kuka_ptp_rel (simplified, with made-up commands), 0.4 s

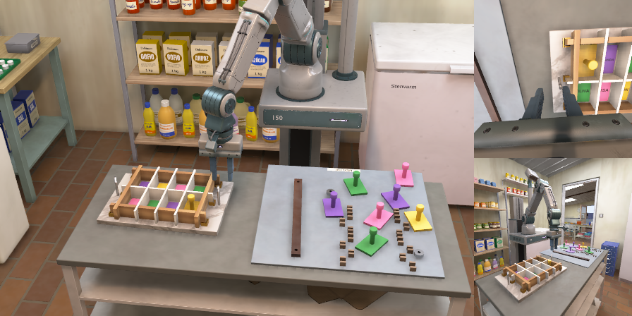R joints 11 39 -13 100 12 42 -30, 555 -185 124, 0 0 -100, 0 -100 0, 32. Torso joints 422. Base. Camera 1835 69 1009, -83 -14 -54, -14 99 -3

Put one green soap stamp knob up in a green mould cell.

PTP_REL {A1 -10.17, A2 -7.02, A3 1.41, A4 13.31, A5 -1.67, A6 -6.61, A7 6.17}
GRIP(35.2)
